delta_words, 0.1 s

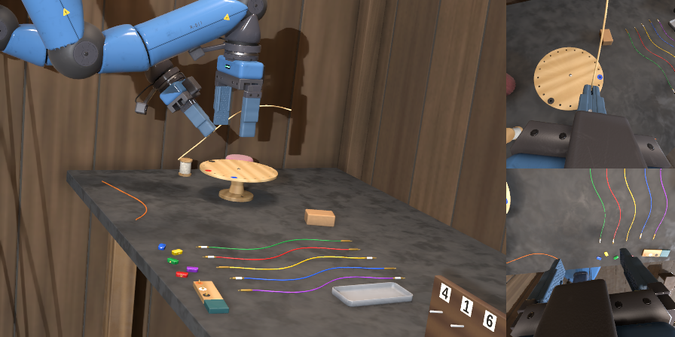R -4 301 1550, 0 100 0, 49 0 -87, 94. L -61 374 1837, 71 68 -17, -23 0 -97, 2. Camera 533, 3 24 97, 99 -11 0

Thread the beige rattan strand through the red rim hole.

R right 0 L close 2
